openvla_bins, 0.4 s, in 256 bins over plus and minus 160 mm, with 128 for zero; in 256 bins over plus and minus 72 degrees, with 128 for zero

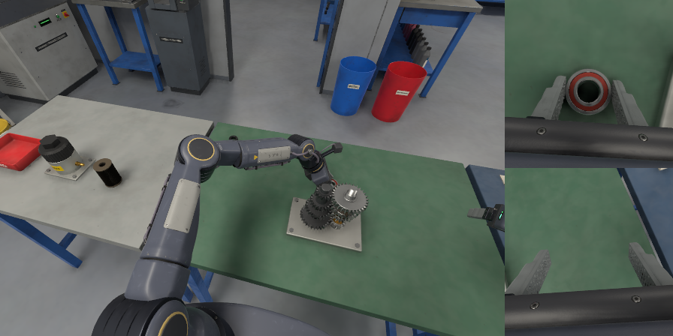R 540 121 535, 31 12 94, 87 37 -33, 90. L 276 53 861, 61 51 60, 2 75 -66, 52. Base. Camera 700, 0 -66 -75

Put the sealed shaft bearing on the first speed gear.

128 128 128 128 128 128 210 128 127 127 128 128 128 97 128 128 128
